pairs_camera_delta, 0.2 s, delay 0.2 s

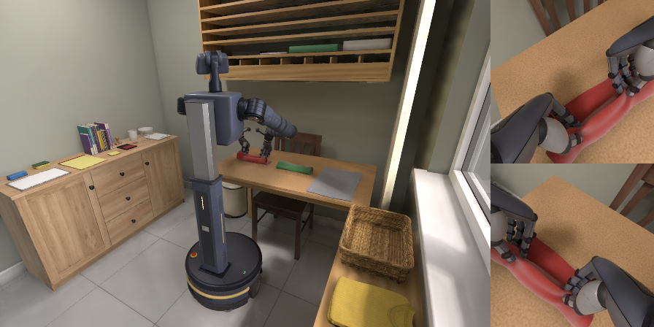R 121 -55 1935, -41 91 2, 29 11 95, 3, tips 16 34 125, 21 53 126, 4 52 126, -13 47 122, -28 49 109. L 4 -77 1997, -4 98 -18, -59 -17 -79, 8, tips 16 -30 125, 22 -51 126, 4 -54 125, -12 -48 122, -27 -49 109. Base. Camera 788, -3 -92 -39

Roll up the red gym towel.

R: position x=+5 y=+5 z=+7 rotation rx=-0.3 ry=+0.0 rz=+0.1 grip=-3 thumb thumb_x=+0 thumb_y=+15 thumb_z=-5 index index_x=-1 index_y=-7 index_z=-3 middle middle_x=+0 middle_y=-4 middle_z=-2 ring ring_x=+0 ring_y=+0 ring_z=+0 | L: position x=+1 y=+4 z=+6 rotation rx=-0.5 ry=-0.2 rz=+0.5 grip=-8 thumb thumb_x=-1 thumb_y=-18 thumb_z=-5 index index_x=-1 index_y=+9 index_z=-3 middle middle_x=+0 middle_y=+4 middle_z=-2 ring ring_x=+0 ring_y=+1 ring_z=-1 little little_x=+0 little_y=+0 little_z=+0 | base forward=+0 left=+0 turn_left=+0.0
